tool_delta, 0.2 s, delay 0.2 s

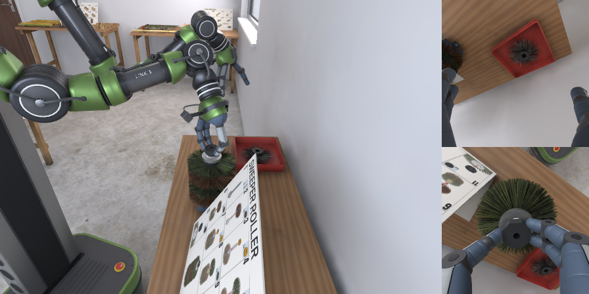R -13 391 602, 0 100 1, -60 -1 80, 29, tips 0 -23 145, 12 22 146, -12 24 146. L 59 328 908, 29 93 -24, 63 0 78, 126, tips 0 84 140, 12 -83 141, -12 -83 141. Base. Camera 601, 2 54 84, 100 -3 0

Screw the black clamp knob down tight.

R500500499501500533485t500525490i500482494m500478493 L500500500t500500500i500500500m500500500 B500500500
